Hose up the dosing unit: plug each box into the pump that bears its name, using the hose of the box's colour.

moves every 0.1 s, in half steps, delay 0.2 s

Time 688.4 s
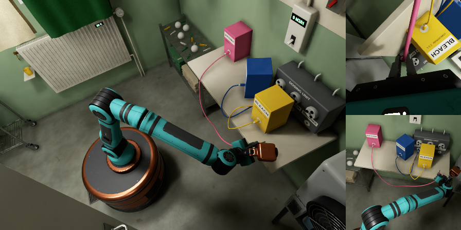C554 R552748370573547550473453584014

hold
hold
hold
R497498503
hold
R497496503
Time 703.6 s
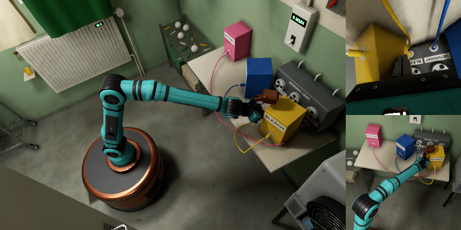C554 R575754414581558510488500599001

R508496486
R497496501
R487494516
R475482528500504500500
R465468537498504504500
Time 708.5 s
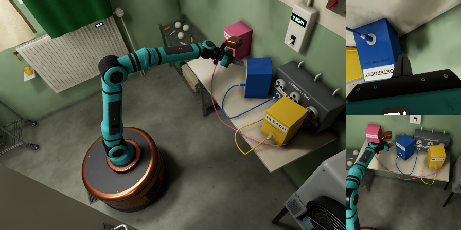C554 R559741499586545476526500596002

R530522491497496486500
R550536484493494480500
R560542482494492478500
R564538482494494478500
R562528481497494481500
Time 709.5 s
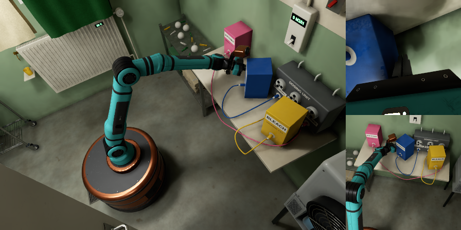C554 R577752494594526480521500598002

R486496435500514500500
R486496425
R488496421
R486496420
R485494422500500500500
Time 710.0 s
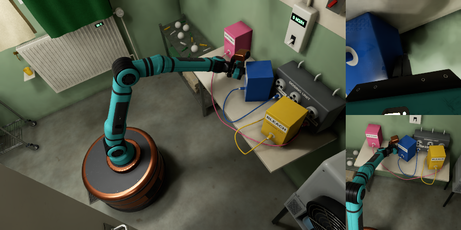C554 R576752483593526473528500596001

R485496424
R488498421500500500500
R488498421500500500500
R488498425
R490494437501500498500
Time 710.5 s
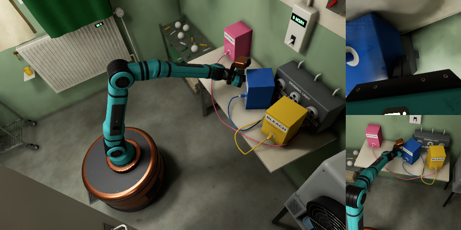C554 R574752469593526474527500596001

R492496447
R495496461
R496498479
R497494503
R498492521
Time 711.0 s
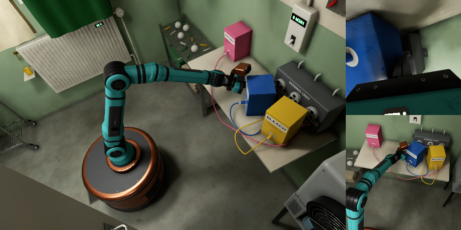C554 R572752459594525476525500597001

R497490523
R497496516
hold
hold
hold
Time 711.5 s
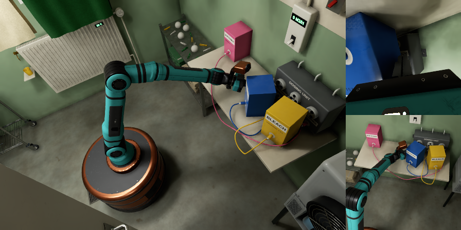C554 R572751462593525474527500596002

hold
hold
hold
R497496501
hold
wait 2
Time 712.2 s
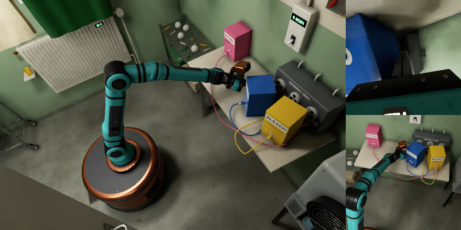C554 R572751462593525474526500596002

R486486507502498505500
R473472517503498512505
R457454525505498519500
R445442531505498524505
R435432535508496527500
R423426537509496530514
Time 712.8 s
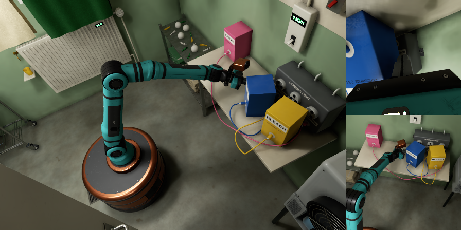C554 R568748465592531476526500597004

R410424531508492532500
R400422525506490531514
R394422518505486530500
R394424514505486528513
R390432508506486527500
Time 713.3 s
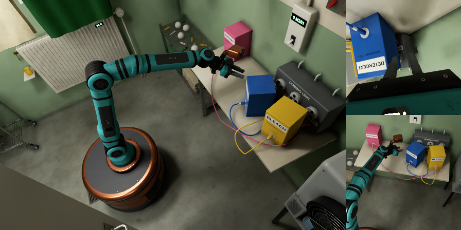C554 R551732472583552481522500598035

R387438500506486527510
R381450488504486521500
R379462479503486519508
R383472474502488516500
R392476473501490513507
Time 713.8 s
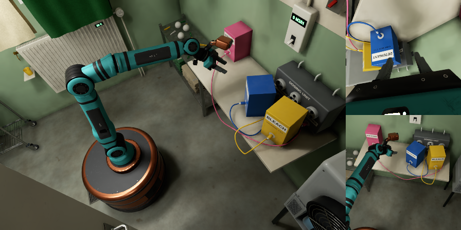C554 R527718473573568492511500599058

R404478474502490512500
R414482476500492511504
R430484481501494509500
R445490485499494506500
R465492491500496504500
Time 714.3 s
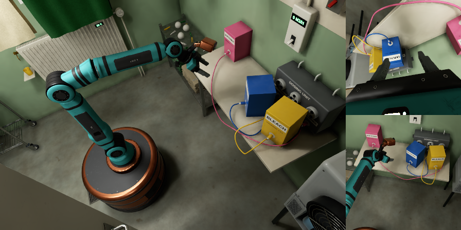C554 R504713467567574498503500600077

R478494495
hold
R494496498
hold
hold
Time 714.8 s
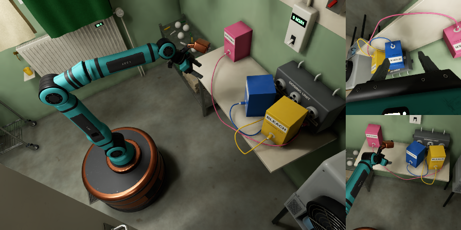C554 R497712466564577500500500600077

hold
hold
hold
hold
hold
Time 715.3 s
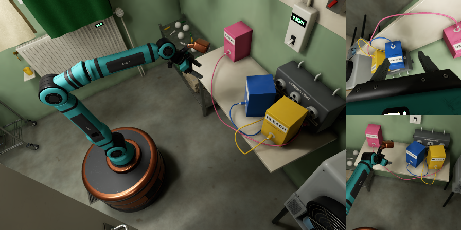C554 R497711465564577500500500600077

hold
hold
hold
hold
hold
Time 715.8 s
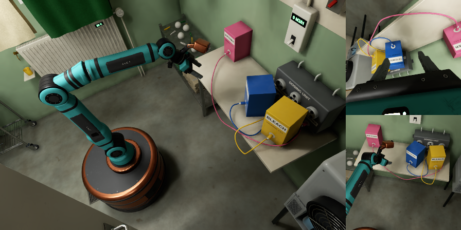C554 R497711465564577500500500600077

done
